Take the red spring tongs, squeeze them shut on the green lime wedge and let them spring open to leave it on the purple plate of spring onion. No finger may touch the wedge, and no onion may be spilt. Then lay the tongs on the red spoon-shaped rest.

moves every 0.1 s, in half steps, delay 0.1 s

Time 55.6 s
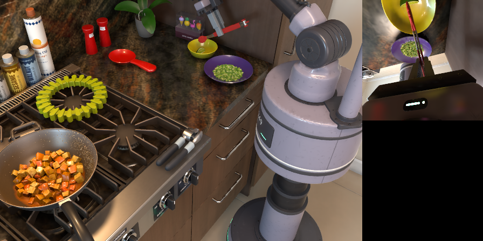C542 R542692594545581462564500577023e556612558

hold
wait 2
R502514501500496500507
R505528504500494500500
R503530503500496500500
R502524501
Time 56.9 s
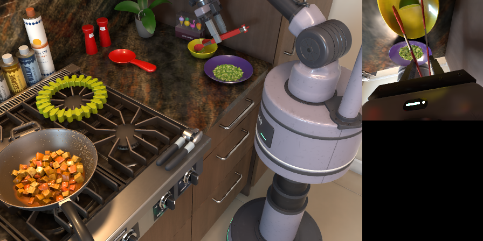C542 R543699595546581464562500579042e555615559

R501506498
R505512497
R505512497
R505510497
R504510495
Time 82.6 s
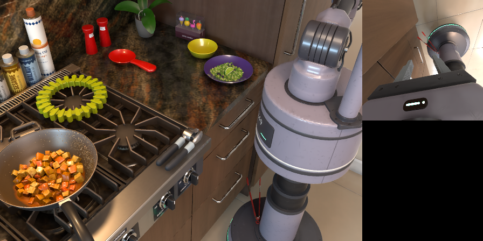C542 R621780563464593489578523441066e644634568

R469598484508472506500
R457592474508470506500
R450584466506468508500
R443574456505466510500
R441564449502466510500
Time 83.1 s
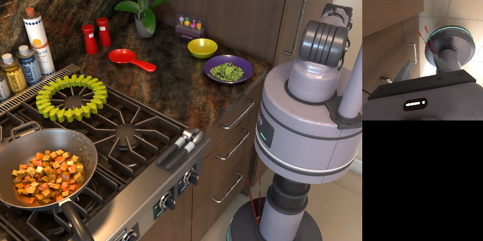C542 R609807555460590481589533469066e636666568

R443550449501470508500
R454538453501476508500
R467526464499482507500
R478514473499488504500
R488506487
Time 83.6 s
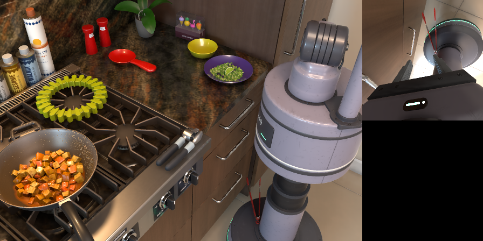C542 R598817544459587472591539487066e628677567

R495502496
R498502499500500500500
hold
hold
hold
R502502501
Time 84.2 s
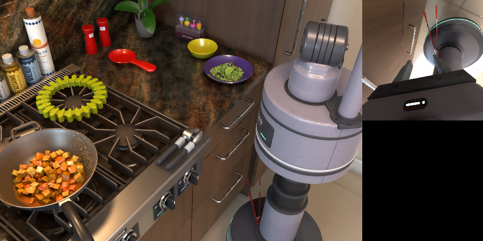C542 R597817543459587472591539488066e626678567

R502508501e501508498
R500518500e502520501
R500530500e502530501
R500538500e500538500
R500546500e500546497
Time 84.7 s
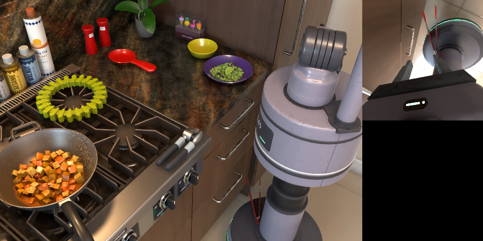C542 R597822543459587472591539488066e626683567

R500552500e498552496
R500548500e500548497
R500542500e500542500
R500540500e500540500
R500538500e500538500
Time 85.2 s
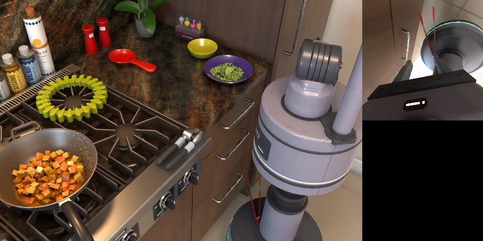C542 R597835543459587472591539488066e626696566

R500536500e502536501
R500538500e502538501
R500542500e500542500
R502544501e500544500
R500544500e500544500
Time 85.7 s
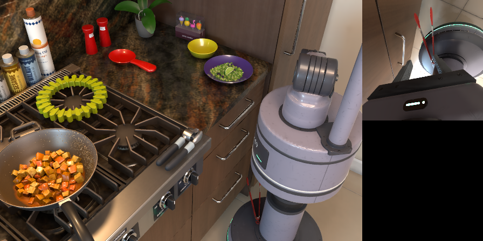C542 R597847543459587472591539488066e626707566

R500542500e500542500
R500540500e500540500
R500540500e500540500
R500538500e500540500
R500536500e500536500
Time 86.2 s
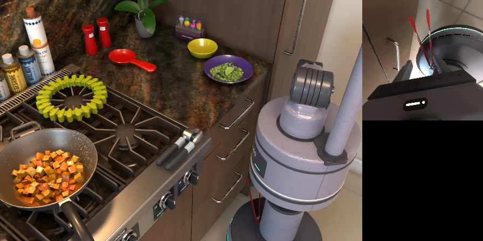C542 R597858543459587472591539488066e626718566

R500534500e500534500
R500536500e500536500
R500538500e500538500
R500538500e502538501
R500532500e502532504
